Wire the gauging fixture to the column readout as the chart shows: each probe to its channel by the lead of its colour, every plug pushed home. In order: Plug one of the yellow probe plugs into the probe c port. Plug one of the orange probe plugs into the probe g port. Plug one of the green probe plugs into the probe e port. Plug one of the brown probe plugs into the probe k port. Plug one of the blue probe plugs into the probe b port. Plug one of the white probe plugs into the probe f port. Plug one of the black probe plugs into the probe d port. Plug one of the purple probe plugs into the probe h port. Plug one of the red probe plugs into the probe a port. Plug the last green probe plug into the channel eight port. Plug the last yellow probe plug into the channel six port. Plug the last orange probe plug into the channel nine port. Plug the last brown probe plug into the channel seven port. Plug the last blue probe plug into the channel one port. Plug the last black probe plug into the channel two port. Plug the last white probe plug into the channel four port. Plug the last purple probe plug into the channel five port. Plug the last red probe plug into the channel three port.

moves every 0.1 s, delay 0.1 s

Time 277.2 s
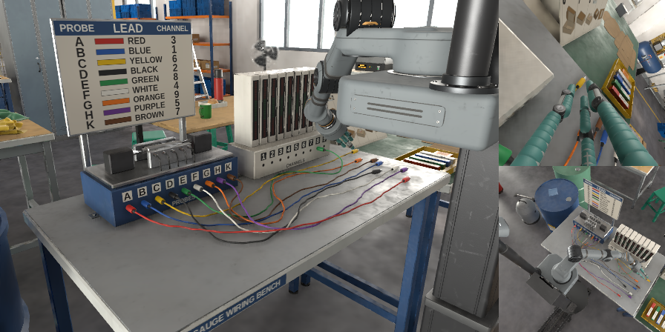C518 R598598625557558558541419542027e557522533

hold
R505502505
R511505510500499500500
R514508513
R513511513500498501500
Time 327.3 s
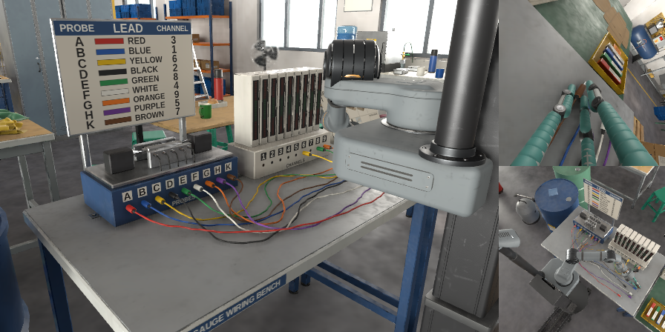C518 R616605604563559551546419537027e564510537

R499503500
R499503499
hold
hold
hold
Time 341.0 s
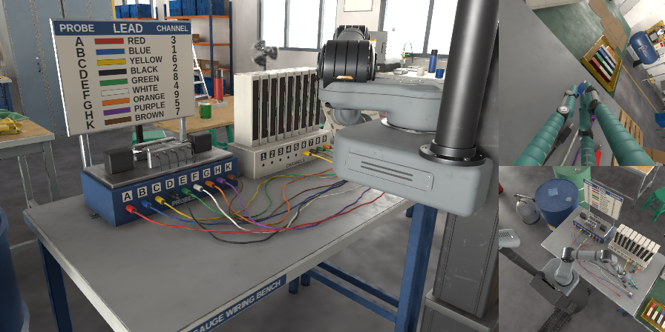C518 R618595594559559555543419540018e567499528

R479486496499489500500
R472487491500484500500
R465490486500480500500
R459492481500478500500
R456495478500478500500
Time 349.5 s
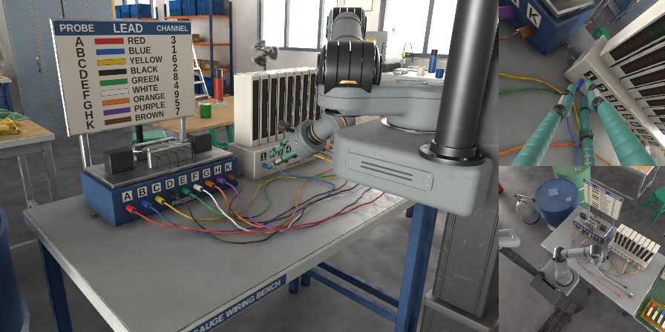C518 R521591556448559562462419545027e559487508

R532486493500521500500
R533490497500523500500
R534494500500523500500
R536496501500523500500
R537497502500523500500
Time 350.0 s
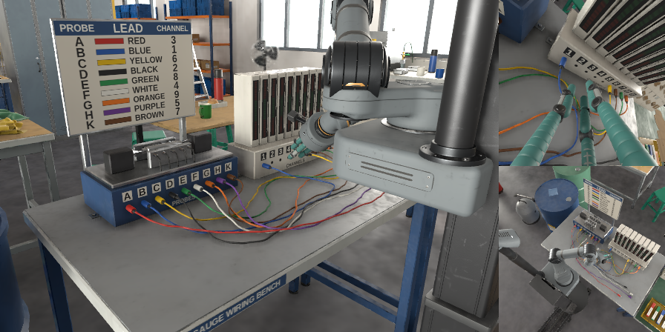C518 R539584552474559576481420556027e558480499

R539499503500524500500
R540501504500524499500
R541502505500523499500
R543503506500523499500
R546505507500524500500
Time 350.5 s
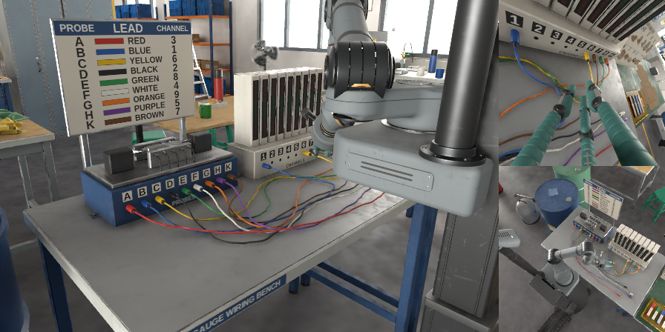C518 R560583554508560580506420559027e554480497

R547507508500524500500
R549510510500523499500
R551512512500522499500
R549515512500520500500
R544517513501517500500
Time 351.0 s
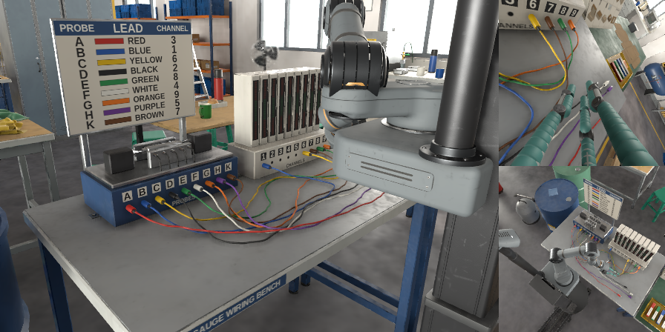C518 R586588558541559569530420552027e555484503

R534517513501510500500
R525516512500504500500
R517514510
R510511507
R504506504
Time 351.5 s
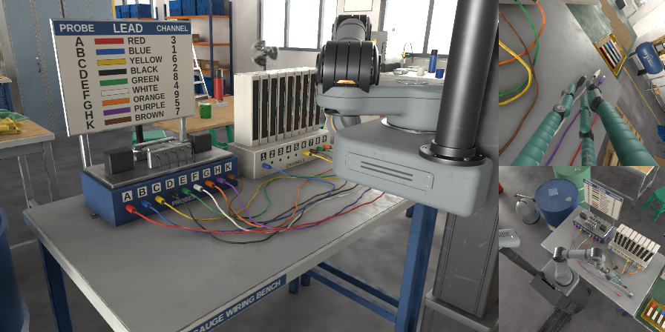C518 R603596565552559562538419546027e563493511

hold
R500500500
hold
R501501501
R505502505
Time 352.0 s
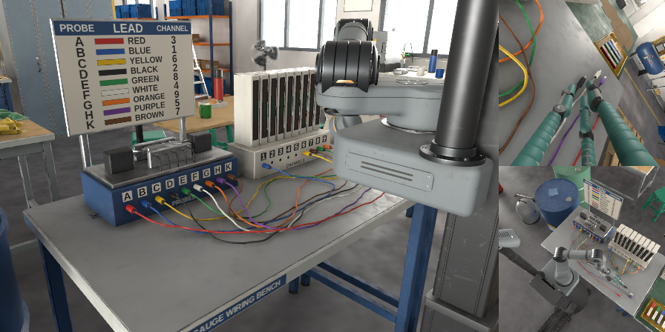C518 R605598566551559562538419546027e564495512

R510504510
R514508513
R514510514
R511511511
R507511508
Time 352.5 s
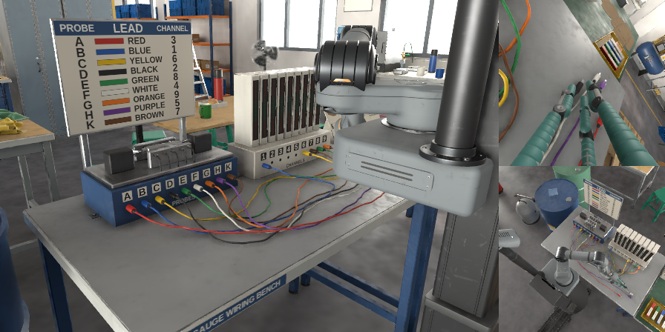C518 R611602571552559562538419546027e568499515

R503510504
R501507502
R500506500
R500505500500500500473
R499505501
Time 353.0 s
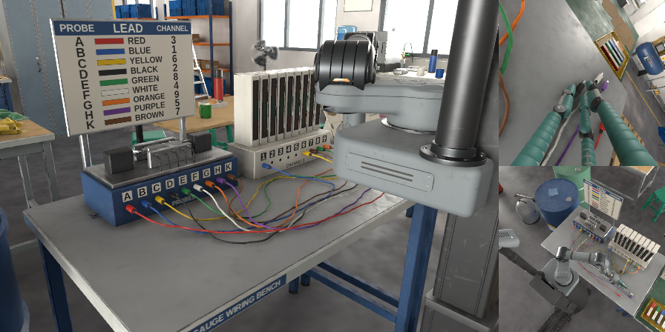C518 R612605573552559562537419545026e569503516

R498504501
R498504499
hold
hold
R498502499
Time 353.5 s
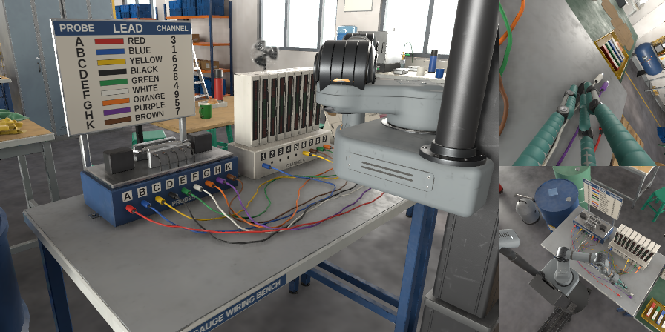C518 R612605573553558562537419545018e569504516

R499495500
R499487500
R500478500
R500477499
R500486500
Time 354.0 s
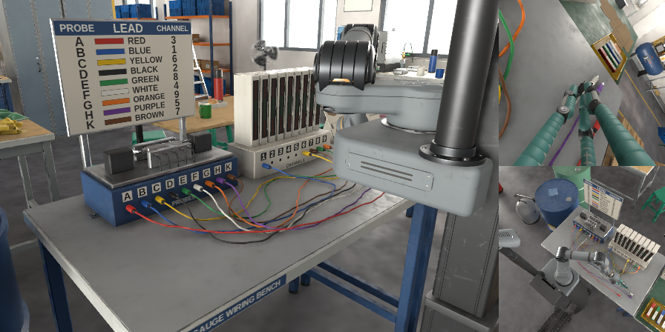C518 R612598573552559562537419545018e569498515

R500495501
hold
hold
hold
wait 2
R493495504500497500500
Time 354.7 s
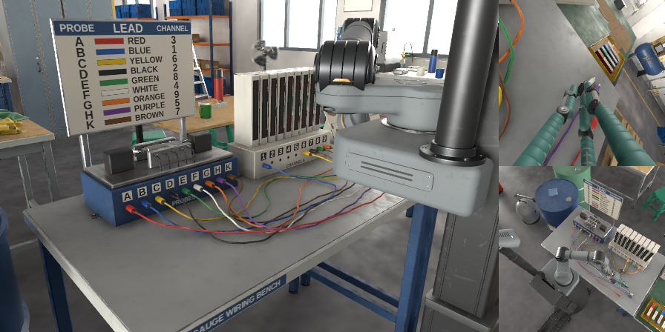C518 R612596573552559562537419545018e568494514

R485488507500493500500
R476485506500488500500
R468486503500483500500
R462489499500479500500
R459492495500477501500
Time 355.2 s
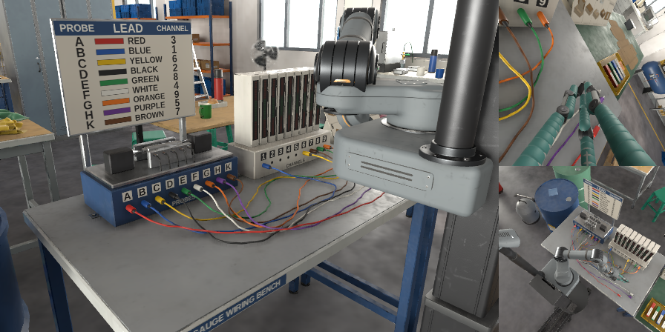C518 R600589576538559572526419552018e567489511

R458494491500476501500
R457497488500476500500
R456499487500475500500
R456501485500475501500
R457503484500475501500
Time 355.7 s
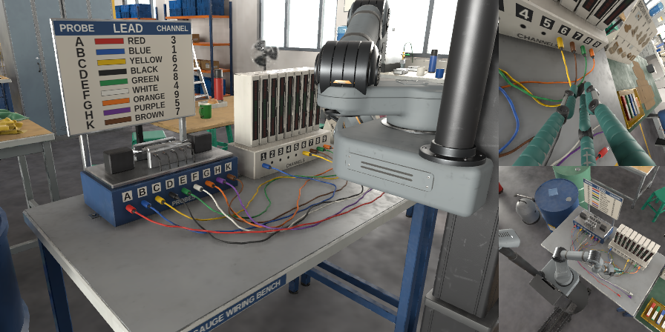C518 R576587570503559581501419559018e570484505

R458504483500476501500
R458505483500476501500
R458506483499476500500
R459508485499475500500
R460509487500476500500
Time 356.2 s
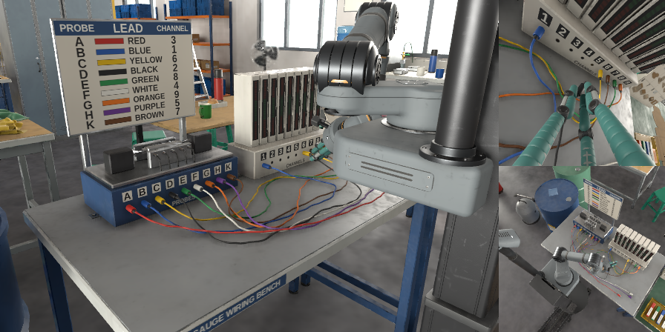C518 R553589561468559574475419554018e575486505

R462510491500478501500
R464510496500480501500
R468509503499486500500
R472507509500492500500
R479505511500497500500
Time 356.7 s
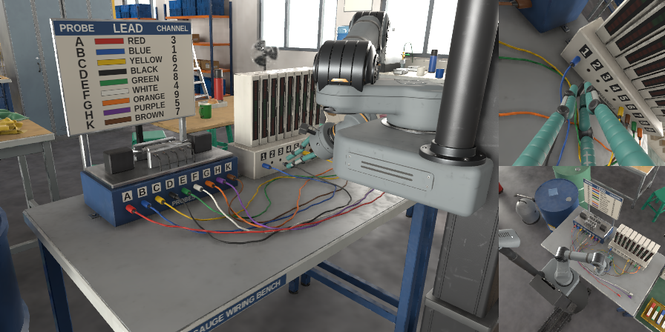C518 R533594559444559558459419543018e573491511

R487502510
R494500506
hold
hold
hold
hold
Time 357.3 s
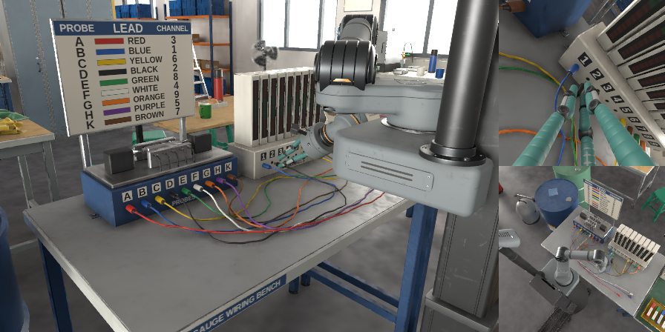C518 R528595563443559557458419542018e567492514

hold
R498500503500499500500
R496499505
R495499505
R495500504
R496500504
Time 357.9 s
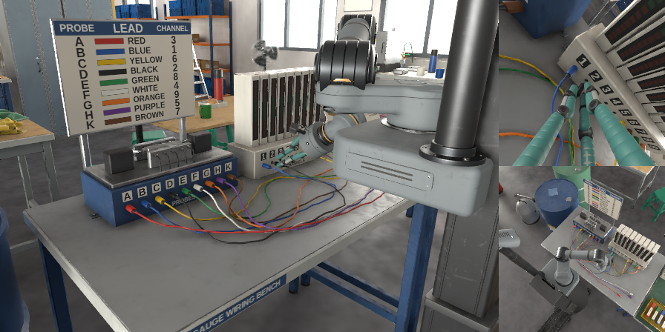C518 R527595564443559557458419542018e566492515

R496500504
R495500505
R494500507
R492500508
R491499509e492501498
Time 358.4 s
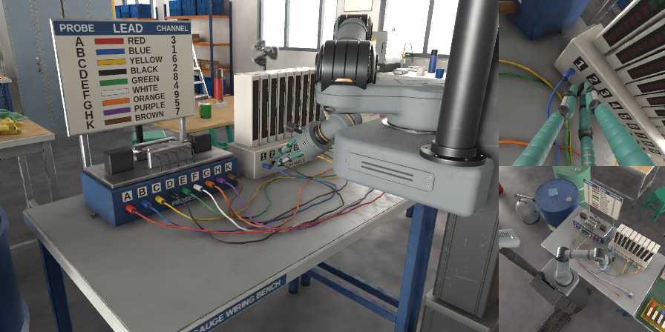C518 R525595566443560557458420542018e564492516

hold
hold
R498499501
R501499498
R502499497
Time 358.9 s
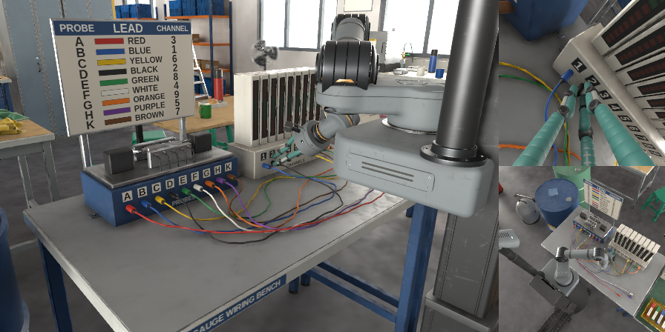C518 R524595567444560557458420543018e562492515

hold
hold
hold
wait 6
R501499498
R500499499499500500515
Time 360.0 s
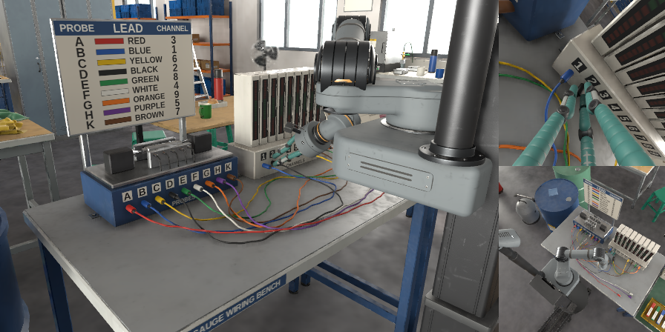C518 R524595567443559557458419542018e563493515

R500499499499500500509
hold
hold
R501500500
R506494495
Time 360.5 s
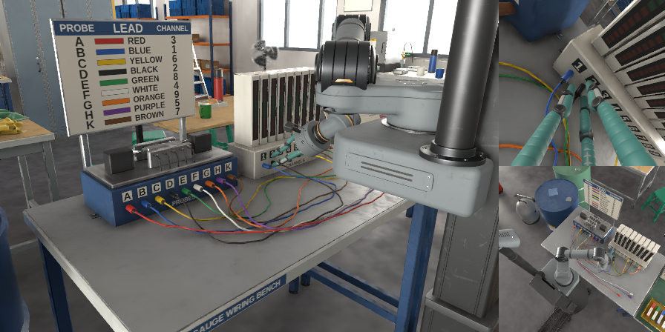C518 R524595567443559557458420542027e563492515

R513487489
R520482487501506500500
R526481487500512500500
R528483490500517500500
R531487495500521500500
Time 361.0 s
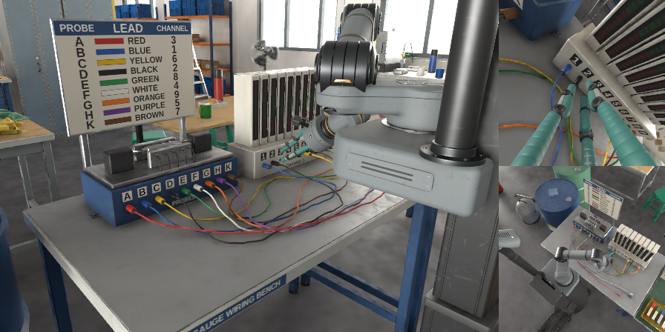C518 R533588562449559562462420546027e568485509

R532491499500523500500
R533494501500523500500
R534496501500523500500
R535497502500523500500
R537498503500524499500
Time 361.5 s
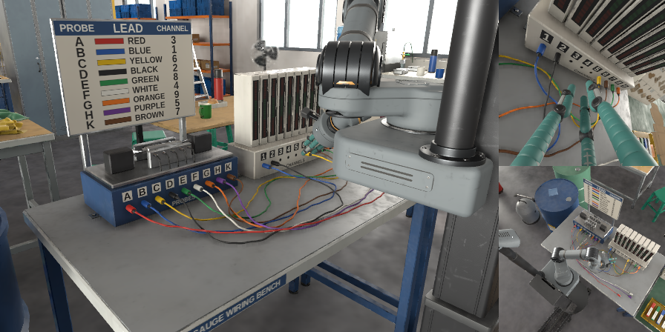C518 R550583561478559577484420557027e566480502

R538499505500524499500
R539501505500524500500
R540502506501524500500
R541503507501523499500
R543504507500523499500
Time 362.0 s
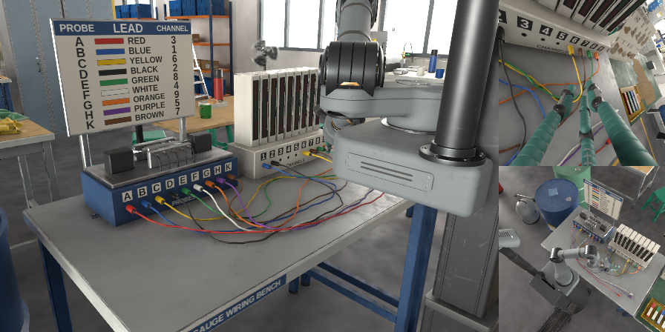C518 R572583563513559580510419558027e561480501

R546506508500524500500
R547507510500524500500
R549510511500524500500
R551512512500523500500
R550514513500520499500
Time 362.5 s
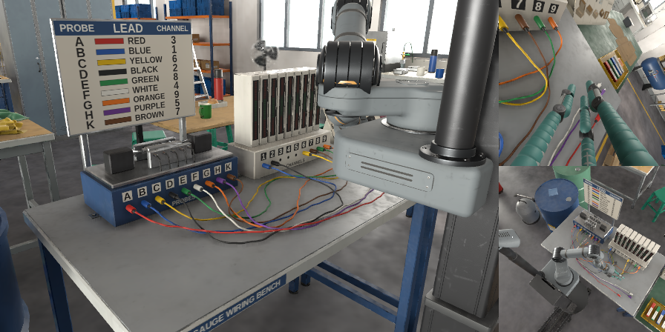C518 R597587567545559567533419549027e560484508

R544516513500516500500
R536517512500510500500
R527516511500504500500
R518514509
R511511507501500500500
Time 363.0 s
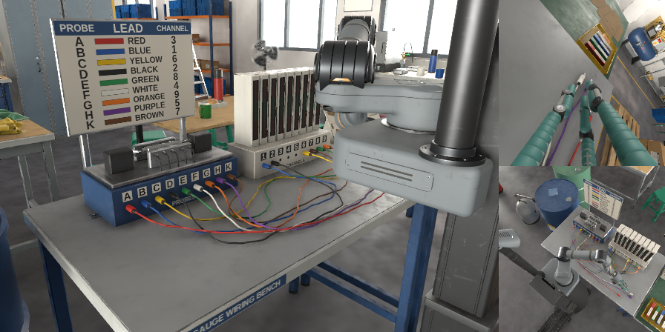C518 R619595573560559553544419540027e568494518

R504506504
hold
R499500500
hold
R501501501
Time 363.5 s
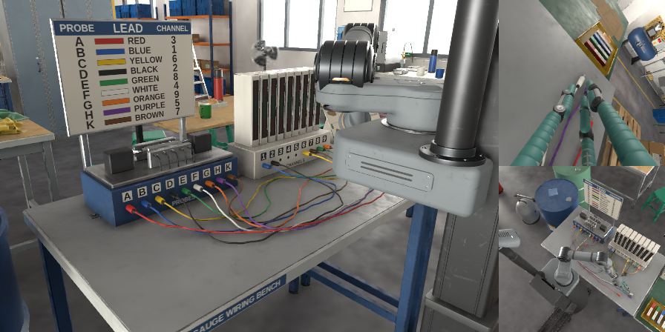C518 R622598575561559554544419539027e570497520

R505502506500499500500
R509504511500498500500
R512507513500496500500
R512509514500494500500
R510511511
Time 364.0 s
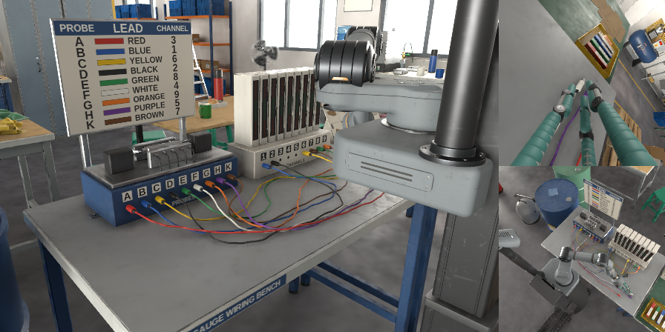C518 R625600579559559556542419540027e574500521

R507510508500498500500
R503509504
R501507502
R500505500
R500502500500500500473
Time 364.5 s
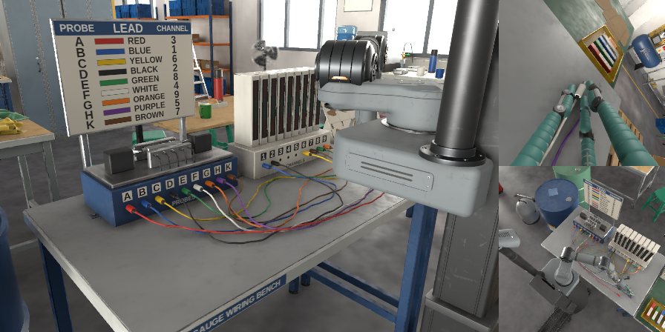C518 R628605583557559558541419542027e578505523

hold
R500502499
R500501499500500500500
hold
hold
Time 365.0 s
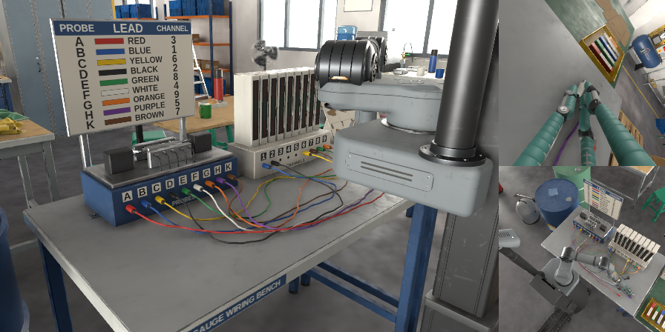C518 R628606583557559558541419542018e578506523

R500499500
R500492500
R501483500
R501477500
R501477501
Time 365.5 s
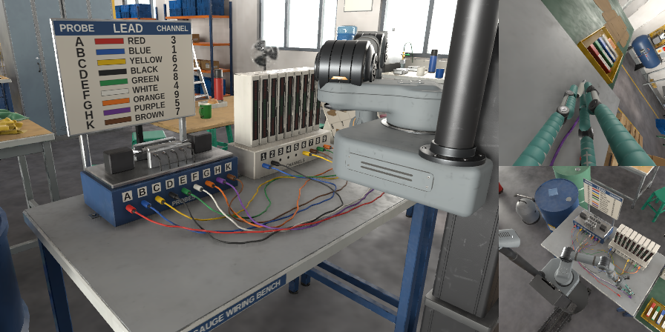C518 R628602583556559558541419542018e577502522

R500486501
R500496500
hold
hold
hold
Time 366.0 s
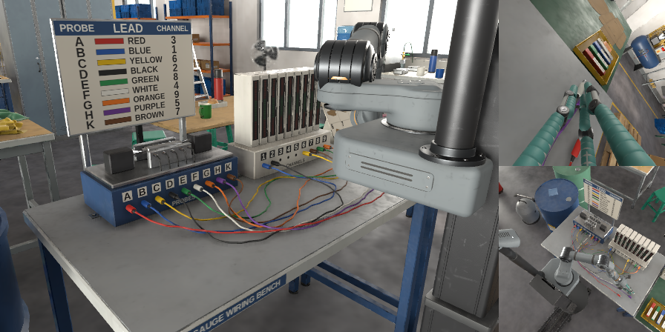C518 R628596583557559558541419542018e577497521

hold
R493494505500497500500
R484488509500494500500
R474486509500489500500
R466486507500483500500
R460488503500479500500
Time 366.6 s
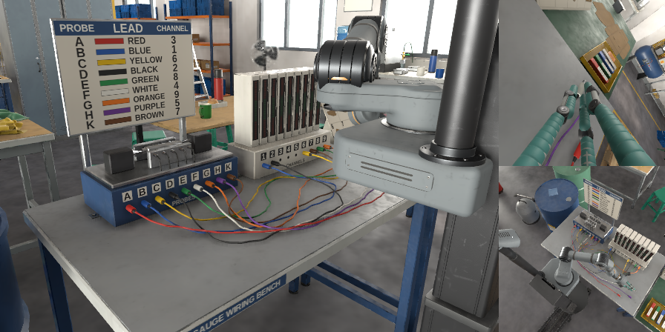C518 R620591586549559565535419547018e575493519

R457491498500477501500
R456495494500476501500
R455497492500476500500
R455500489500476500500
R456502487499476501500
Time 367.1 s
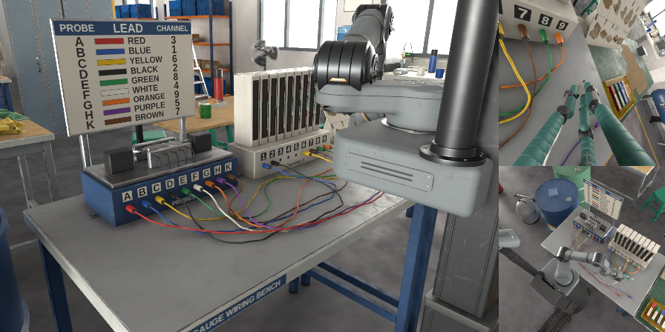C518 R596587584518559579511419557018e575487512

R457503486499476501500
R458504486500476501500
R458506486500476501500
R458507485500476501500
R458508486500476501500
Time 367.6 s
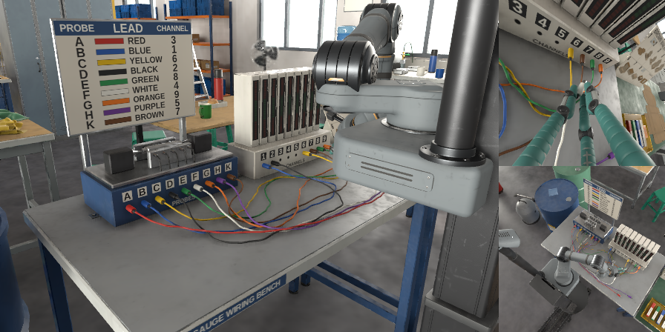C518 R573589577482559579486419558018e580486510

R459509488500476500500
R461510492500477500500
R465511497499481500500
R468510504499487500500e489510512
R472508510500492500500e484510509
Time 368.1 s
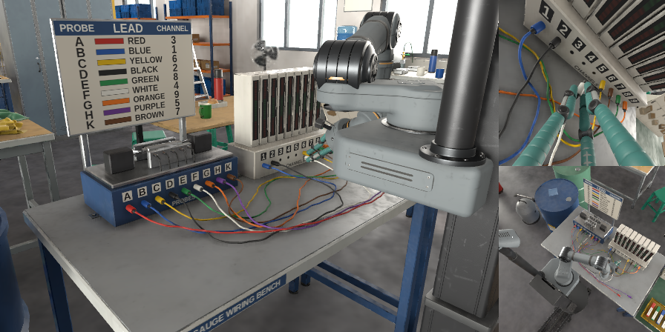C518 R552594573453560565465420548018e581491515

R479504511
R487502510
R494500506
hold
hold
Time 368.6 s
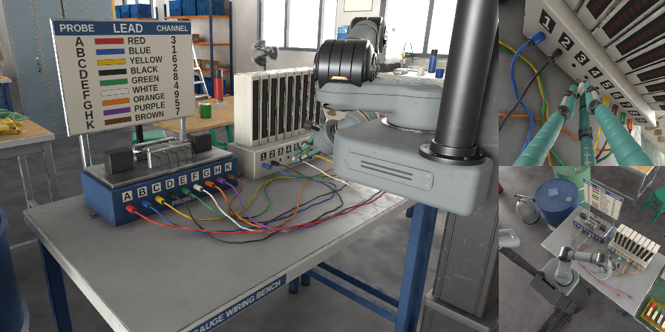C518 R543596577450560563463420547018e574494519

hold
hold
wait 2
R498500501500499501500
R496500502500498501500
R495500503
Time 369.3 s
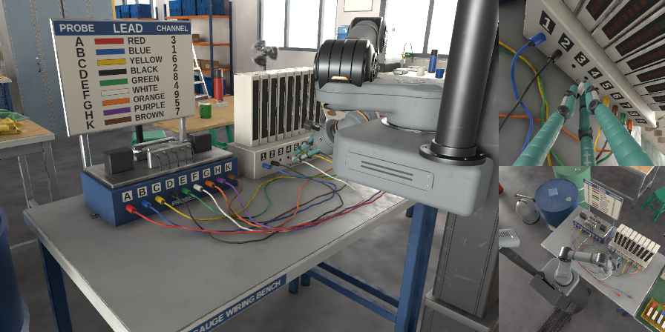C518 R543596578449559563463419546018e574494519

R496500504
R496500504
R496500504
R496500506
R494500507
